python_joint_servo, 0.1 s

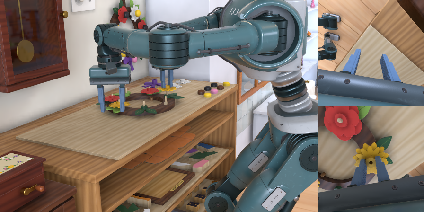R joints 63 80 -73 122 -99 85 -77, 355 -351 83, 1 -1 -100, -87 -48 0, 21. L joints 90 42 -90 98 -90 90 -32, 477 181 145, 0 0 -100, 100 2 0, 46. Torso joints 334. Base. Camera 235 1350 492, 9 -96 -28, -100 -8 -4
right.servo_j([1.104, 1.400, -1.271, 2.129, -1.735, 1.477, -1.351])
right.gripper.move(0.021)
left.servo_j([1.578, 0.730, -1.567, 1.716, -1.563, 1.575, -0.566])
left.gripper.move(0.046)
torso.move(0.334)
base.move(0.000, 0.000, 0.000)

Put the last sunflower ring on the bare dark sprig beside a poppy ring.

right.servo_j([1.073, 1.393, -1.289, 2.116, -1.767, 1.439, -1.350])
right.gripper.move(0.000)
